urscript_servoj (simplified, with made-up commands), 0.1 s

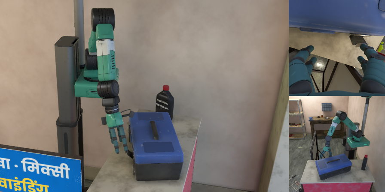R joints 74 40 113 36 15 -34, 237 -481 92, 22 -20 -96, 25 -94 25, 120, tips 18 -68 146, 18 69 146, -18 67 146, -18 -67 146. Torso joints 822. Camera 379 -1816 948, -3 91 -42, 100 5 4
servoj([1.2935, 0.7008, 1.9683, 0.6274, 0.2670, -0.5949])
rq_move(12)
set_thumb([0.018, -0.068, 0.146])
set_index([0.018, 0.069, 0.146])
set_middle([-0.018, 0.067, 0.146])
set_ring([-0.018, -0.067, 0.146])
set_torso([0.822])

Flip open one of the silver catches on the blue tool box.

servoj([1.3061, 0.7356, 1.9630, 0.6452, 0.2615, -0.6338])
rq_move(43)
set_thumb([0.018, -0.067, 0.146])
set_index([0.018, 0.062, 0.149])
set_middle([-0.018, 0.068, 0.146])
set_ring([-0.018, -0.068, 0.146])
